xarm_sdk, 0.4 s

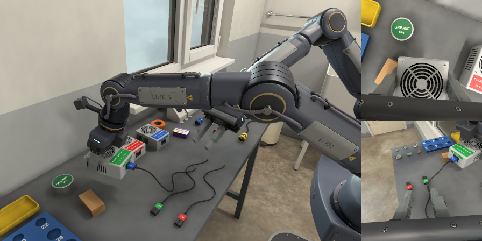R 478 277 161, 18 80 -57, 97 -23 0, 32. L 704 431 96, 31 9 -95, 27 -96 0, 75. Camera 265 759 508, 45 -75 -48, -84 -54 6
right.set_servo_cartesian([477.7, 277.0, 161.4, -179.9, -55.0, 76.9])
right.set_gripper_position(247)
left.set_servo_cartesian([704.4, 430.8, 96.0, -179.8, -18.7, 15.6])
left.set_gripper_position(578)

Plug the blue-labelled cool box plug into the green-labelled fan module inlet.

right.set_servo_cartesian([477.9, 277.0, 161.4, -179.9, -55.0, 76.9])
left.set_servo_cartesian([734.3, 409.4, 73.1, -179.8, -19.1, -0.2])
left.set_gripper_position(446)
